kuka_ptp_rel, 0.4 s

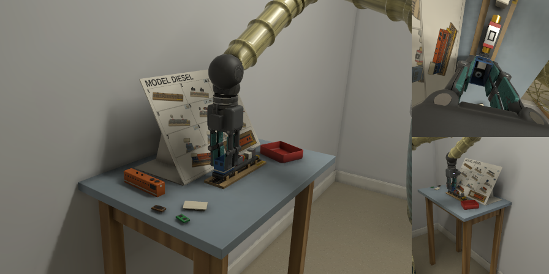R joints 117 43 43 124 -88 -58 -5, 590 -192 62, -1 -1 -100, -98 21 1, 31. Torso joints 672. Camera 268 616 395, 40 -86 -30, -90 -43 1

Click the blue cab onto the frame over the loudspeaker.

PTP_REL {A1 -0.42, A2 -0.16, A3 -0.27, A4 -0.29, A5 -0.35, A6 0.41, A7 0.01}
GRIP(22.1)
